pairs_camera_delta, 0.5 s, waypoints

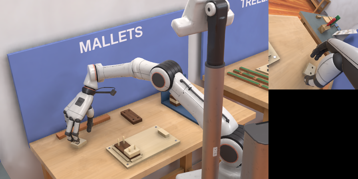R -243 208 1632, -4 86 51, -55 41 -73, 75, tips 21 18 177, 34 114 178, 9 114 178, -14 57 94, -30 55 85. Base. Camera 973, -6 -89 -45

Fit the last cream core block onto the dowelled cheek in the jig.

position x=-31 y=+6 z=+22 rotation rx=+0.7 ry=-3.1 rz=+0.3 index index_x=+0 index_y=+0 index_z=+0 middle middle_x=+0 middle_y=+0 middle_z=+0 ring ring_x=+0 ring_y=+0 ring_z=+0 little little_x=+0 little_y=+0 little_z=+0 | base forward=+0 left=+0 turn_left=+0.0
